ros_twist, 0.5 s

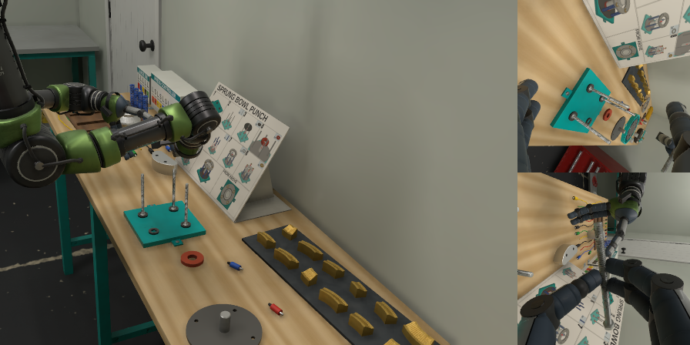R 504 8 252, 0 96 -26, -12 26 96, 2, tips 0 -10 145, 12 9 146, -12 9 146. L 494 196 166, 49 -62 -61, 43 -43 79, 126, tips 0 75 145, 12 -74 147, -12 -74 147. Base. Camera 50 -1178 783, 47 76 -44, 87 -49 9

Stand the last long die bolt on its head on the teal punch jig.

right_twist: {linear: {x: -0.036, y: -0.037, z: -0.019}, angular: {x: 0.53, y: 0.70, z: -0.64}}
right_gripper: {position: 0.000}
right_thumb: {thumb_x: 0.000, thumb_y: 0.000, thumb_z: 0.000}
right_index: {index_x: 0.000, index_y: 0.000, index_z: 0.000}
right_middle: {middle_x: 0.000, middle_y: 0.000, middle_z: 0.000}
left_twist: {linear: {x: 0.000, y: 0.000, z: 0.000}, angular: {x: 0.00, y: 0.00, z: 0.00}}
left_gripper: {position: 0.126}
left_thumb: {thumb_x: 0.000, thumb_y: 0.000, thumb_z: 0.000}
left_index: {index_x: 0.000, index_y: 0.000, index_z: 0.000}
left_middle: {middle_x: 0.000, middle_y: 0.000, middle_z: 0.000}
cmd_vel: {linear: {x: 0.000, y: 0.000}, angular: {z: 0.000}}
